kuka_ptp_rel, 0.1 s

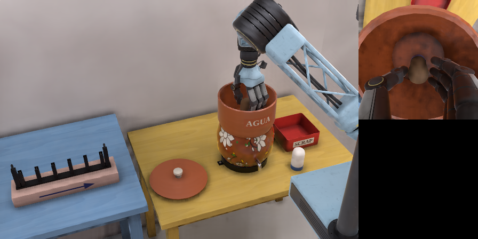R joints -55 47 -59 107 49 56 132, 676 145 281, 0 0 -100, -93 -37 0, 54, tips 0 -38 177, 30 39 179, 0 40 179, -30 39 179. Torso joints 530. Camera -662 785 1286, 78 -21 -59, -29 -96 -5

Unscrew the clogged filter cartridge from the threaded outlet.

GRIP(37.4)
SET_thumb({thumb_x 0.0, thumb_y 5.3, thumb_z -0.5})
SET_index({index_x 0.0, index_y -4.7, index_z -0.2})
SET_middle({middle_x 0.0, middle_y -4.0, middle_z 0.1})
SET_ring({ring_x 0.0, ring_y -2.8, ring_z -0.2})
